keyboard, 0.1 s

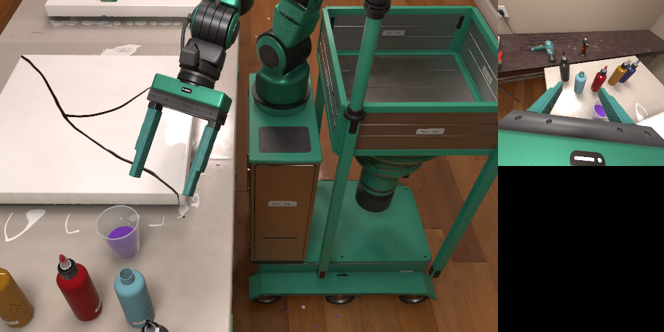R -139 606 525, -31 63 -71, -92 -1 40, 90. Camera 856, 1 74 68, 100 -1 0

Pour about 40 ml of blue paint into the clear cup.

> a7 f19 s11
